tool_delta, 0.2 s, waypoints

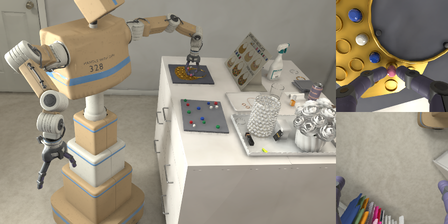R -324 894 854, 0 100 0, 62 0 78, 126, tips 0 -74 146, 0 74 147. L 258 1034 2012, 0 100 0, 98 0 -19, 11, tips 0 14 146, 0 -14 146. Base. Camera 1071, 5 56 83, 100 -9 0

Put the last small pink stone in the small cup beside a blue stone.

R500500500 L500500505500500500489t500498499i500502499 B500500500
